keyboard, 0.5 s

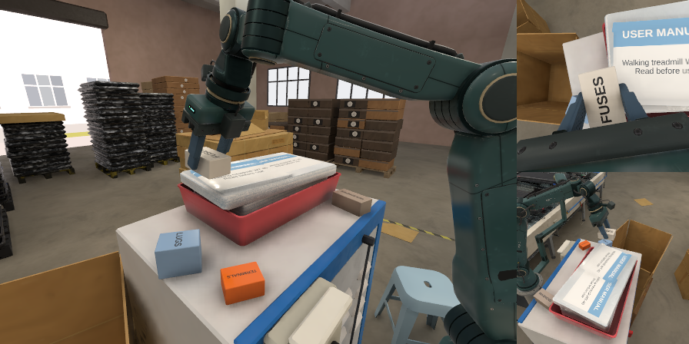R -98 107 431, -36 88 31, 68 2 73, 49. Camera 1412, 0 29 96, 100 0 0

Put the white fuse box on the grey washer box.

> d116 r1 w22 l1 x10
